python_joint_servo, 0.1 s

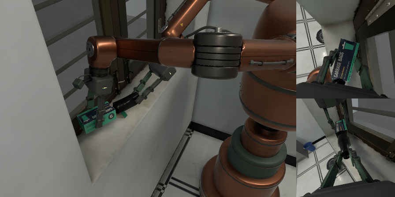R joints 122 0 -113 67 -100 6 59, 535 414 118, 35 75 -56, 91 -42 0, 27. L joints 99 83 -108 90 93 -71 90, 617 589 118, 11 23 -97, 91 -43 0, 59. Torso joints 439. Camera 160 1021 718, 36 -67 -65, -88 -47 -1
right.servo_j([2.132, 0.002, -1.979, 1.163, -1.750, 0.102, 1.038])
right.gripper.move(0.027)
left.servo_j([1.728, 1.456, -1.885, 1.575, 1.630, -1.240, 1.563])
left.gripper.move(0.059)
torso.move(0.439)

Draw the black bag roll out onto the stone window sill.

right.servo_j([2.127, 0.014, -1.956, 1.183, -1.809, 0.128, 1.081])
right.gripper.move(0.021)
left.servo_j([1.724, 1.455, -1.886, 1.565, 1.629, -1.235, 1.555])
left.gripper.move(0.057)
